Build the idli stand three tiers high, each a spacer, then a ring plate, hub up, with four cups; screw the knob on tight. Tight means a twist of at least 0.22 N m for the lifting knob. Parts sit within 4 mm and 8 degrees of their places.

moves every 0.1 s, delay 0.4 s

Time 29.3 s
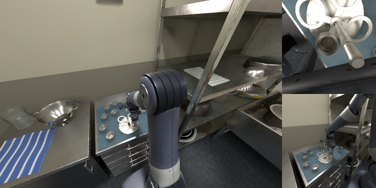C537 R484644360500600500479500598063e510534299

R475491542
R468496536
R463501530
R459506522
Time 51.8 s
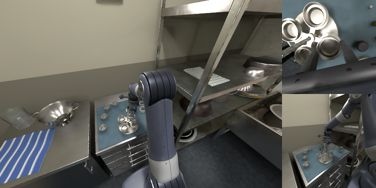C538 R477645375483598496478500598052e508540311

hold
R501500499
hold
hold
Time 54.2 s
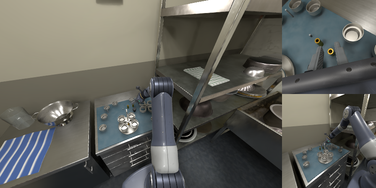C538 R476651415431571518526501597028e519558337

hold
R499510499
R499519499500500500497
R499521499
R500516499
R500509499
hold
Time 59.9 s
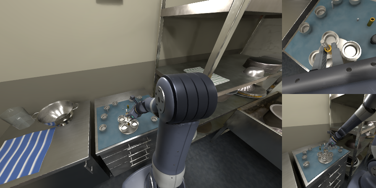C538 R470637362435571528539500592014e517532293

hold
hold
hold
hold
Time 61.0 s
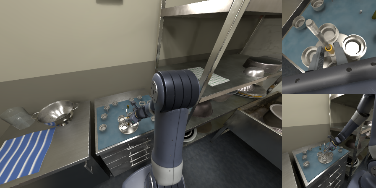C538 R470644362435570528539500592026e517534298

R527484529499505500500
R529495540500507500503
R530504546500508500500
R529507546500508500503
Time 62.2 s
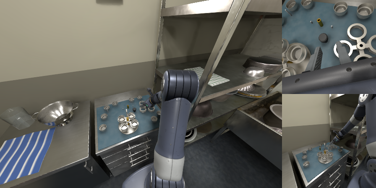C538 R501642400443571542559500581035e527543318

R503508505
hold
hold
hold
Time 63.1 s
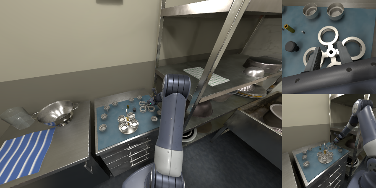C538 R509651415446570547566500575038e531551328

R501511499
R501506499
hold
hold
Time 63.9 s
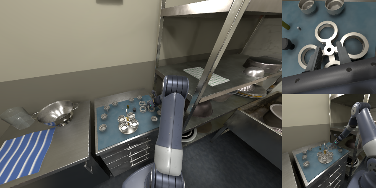C538 R509657415446570546566500575035e531554332

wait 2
R500487500
R499472499
R498458497
R496450493500498500500
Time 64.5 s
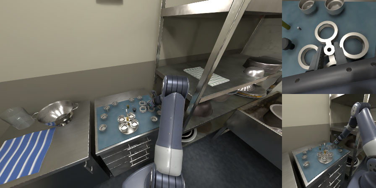C538 R509657415446571546566500575025e531553331

R491449486500496500500
R485452479500494500500
R479458472500494500500
R476463468500493500500
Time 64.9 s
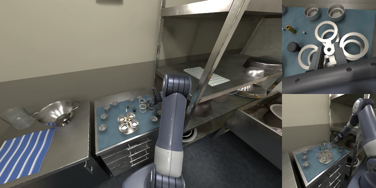C538 R509644414446571546566500576025e530546322

R473467464500493500500
R472471462500493501500
R471477461500492501500
R470481459500492500500
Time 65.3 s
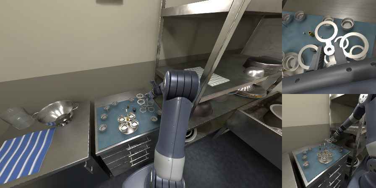C538 R501625404443571542559500581025e525537307

R469486458500493500500
R468491457500493500500
R469498458500494501500
R472503462500495501500
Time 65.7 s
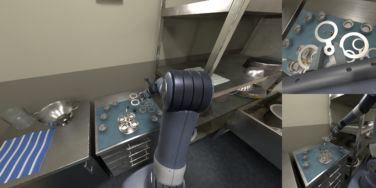C538 R489613387439571535550500587025e521531290

R479507471500496500500
R488508482
R495505492
hold
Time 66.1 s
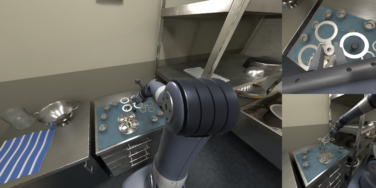C538 R475611369436571530542500591025e520529277

hold
hold
hold
hold
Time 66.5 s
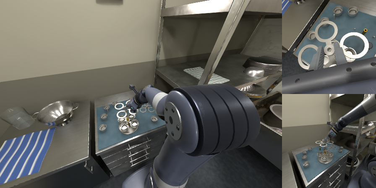C537 R470614362435571528539500592025e520529274

R501500501
hold
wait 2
R501502500498499498500
R501504500497500496500
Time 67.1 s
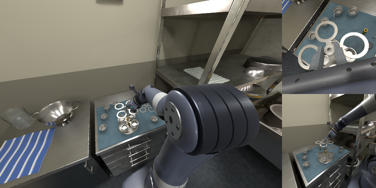C538 R470614363435571528539500592025e520529275

R500506500499500497500
R500508499
R500510500
R500509501
R500510500
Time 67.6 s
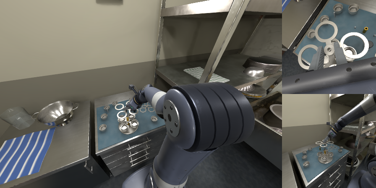C538 R470615363438574526539501592025e520529276

R500510500
hold
R499501500
hold
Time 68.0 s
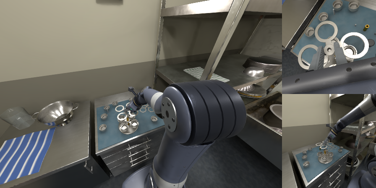C537 R470619363438574526539500592025e519530279

hold
R501507500501500502500
R502515500502500504500
R501524500501500504500
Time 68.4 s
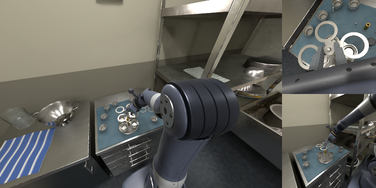C537 R470622363438574526539500592025e519530280

R501528499
R501524499
R501515499
R501508499
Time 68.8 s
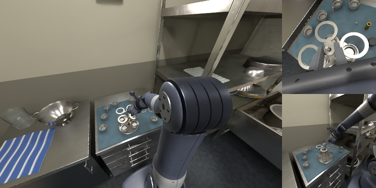C537 R470628363435571527539500592025e519530285

R501505499500499500512
R500502499
hold
hold
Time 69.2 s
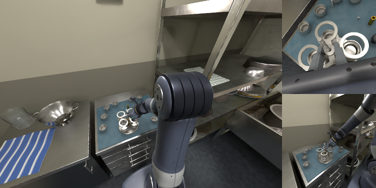C538 R470636363435571527539500592025e518532291

R501500500
hold
hold
hold
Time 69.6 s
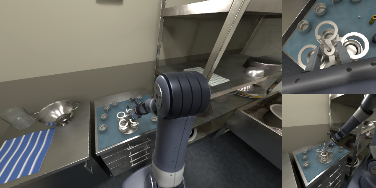C538 R470637363435571527538500592037e518532292

R507492497
R515486495
R527488497499496495500
R537496501496491490511
R544505506495487484500
R550512510494484479514
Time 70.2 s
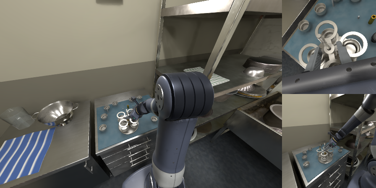C538 R474634362435571527538500592037e519531288

R549515512495483477500
R548517513497482477511
R548519513499482476500
R547521514500483476500
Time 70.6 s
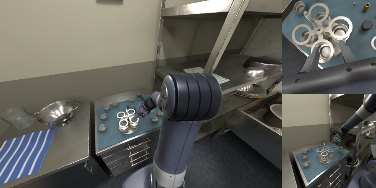C537 R492635364449585511521500598057e521532292

R543524514501484478500
R537526512502485481500
R524523508502490487500
R512518504501495493500
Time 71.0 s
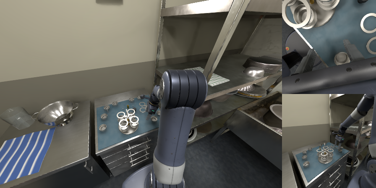C538 R512643369480598499494500600068e522535302

R504510501
R501503500
hold
hold
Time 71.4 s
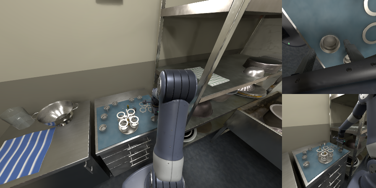C538 R523652373499600499480500598068e522538309

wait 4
R500507499
R500514500500500500497
R500515500
R501512500
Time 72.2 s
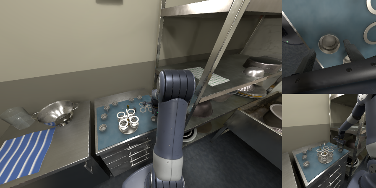C538 R524654373500600500479500598068e522539311

R501507500
hold
hold
R500499499501500500479
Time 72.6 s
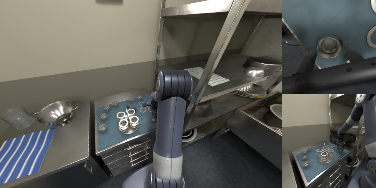C538 R524660373500600499479501598065e522541315

hold
hold
hold
hold
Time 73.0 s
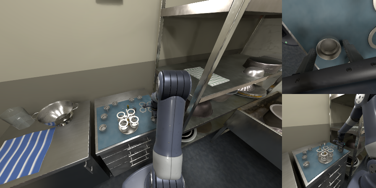C538 R524660373500600500479500598060e522541315

hold
R499489500
R497477499
R491465495
R483460492
R475461489
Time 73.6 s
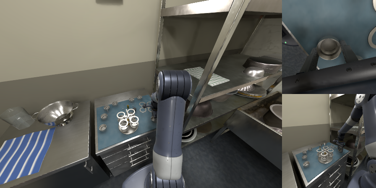C538 R524660373500600500479500598053e522540314

R470466487
R466470485
R463473483
R461477482
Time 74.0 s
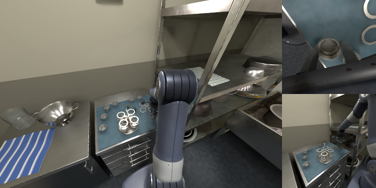C538 R518644371500600501479499598053e520535302

R460482482
R461491483
R465499485
R477507490
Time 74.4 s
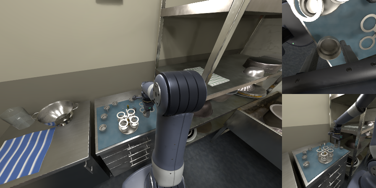C538 R502632364500600501479500598053e516532291

R489511495
R498508498
R500503499
hold
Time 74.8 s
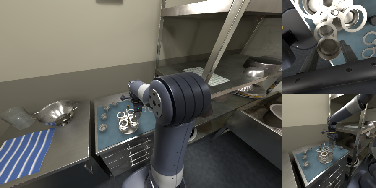C538 R486629357500600500479500598053e514531288

R501500500
hold
R501500500
hold
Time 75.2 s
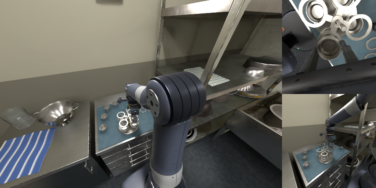C538 R485632356500600500479500598053e513531289

R501500501
hold
R501500500
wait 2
R500505500
R499510500
R499511500
R500509500
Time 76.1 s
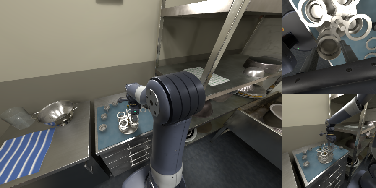C538 R485632357500600500479500598053e513531289

R501508500
R501505499500500500510
R501502499
hold
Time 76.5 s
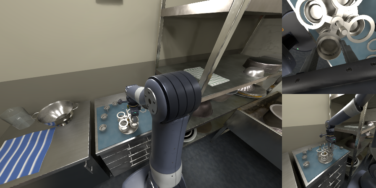C538 R485635357500600500479500598053e513532291

hold
hold
hold
R500491500
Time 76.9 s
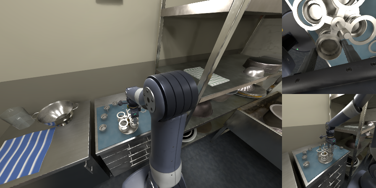C538 R485638357500600500479500598063e512532292

R496484501500499500500
R482485505500496499500
R466490510500493498500
R457495514500490498500
R453499518501487498503
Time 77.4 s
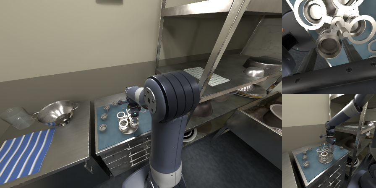C538 R484634357500600500478500598063e512532291

R454502521501485498500
R454504523501484498500
R456505526502484498500
R459506528502484498500
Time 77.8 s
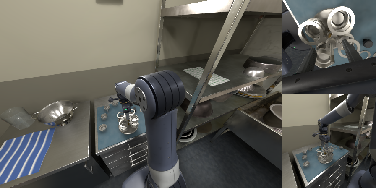C538 R467632363503600501465500594065e504535298

R460507530502484498500
R462508532502484498503
R463510534503484498500
R466512535503484498500
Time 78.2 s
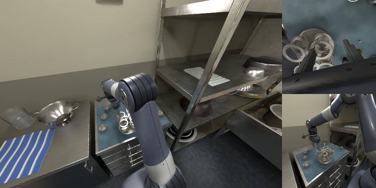C538 R447634374507600504443501582066e491544310

R468515536503484499500
R471518536503485499500
R476523534503487499500
R482526529502489500500
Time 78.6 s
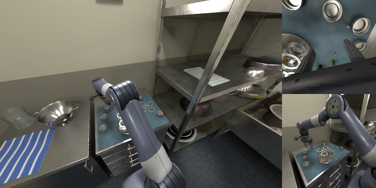C538 R430638389509599509424501566069e478559322

R490524519502493500500
R497518510
R500509503501499501500
hold
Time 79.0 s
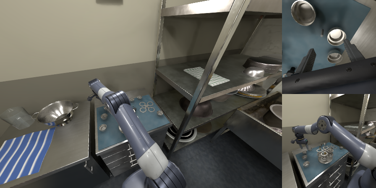C538 R419648403509599514413501549069e469578332

hold
hold
hold
hold
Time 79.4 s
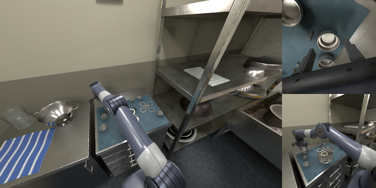C538 R417654406508598515411500546069e467583334

R501498499
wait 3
R501506499500500500497
R500512498
R500513498
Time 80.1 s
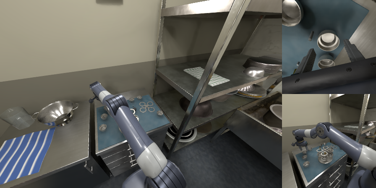C538 R417653406508598516411500546069e467582333

R500511498
R501506499
hold
hold
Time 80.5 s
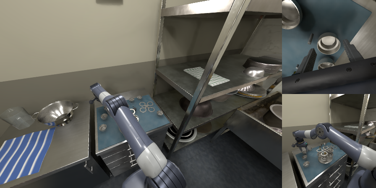C538 R417658405508598515411500546066e467584334

R501499499500500500478
hold
hold
hold
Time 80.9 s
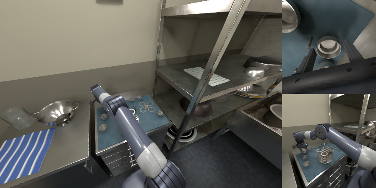C538 R417659405508598515411500546066e467584334

hold
hold
R503488500500501500500
R506476499500502500500
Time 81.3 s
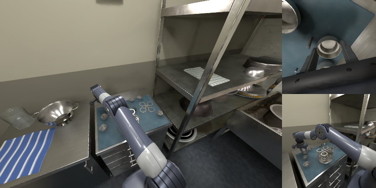C538 R417659405508598515411500546052e466584334

R516467497500505500500
R526463494500508500500
R534464489500510500500
R537470484500511500500
R539474480500512500500
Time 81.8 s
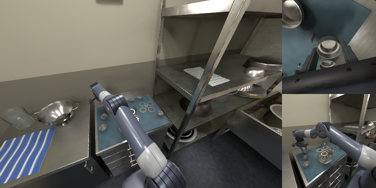C538 R420651405509598515413500550052e469579332

R539477476499512500500
R539480471499513500500
R536483468500512499500
R532485464500512499500
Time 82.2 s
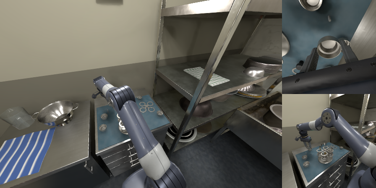C538 R435638399511598514423500563052e479561325

R529486461500512500500
R524491460499510500500
R520495460499508500500
R512501471500505499500
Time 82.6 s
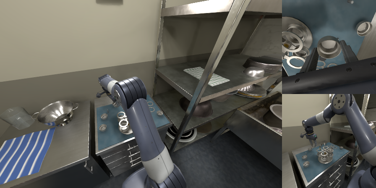C538 R451630385513598512436500577052e490546313

R506505482500503499500
R502504492499501500500
hold
hold
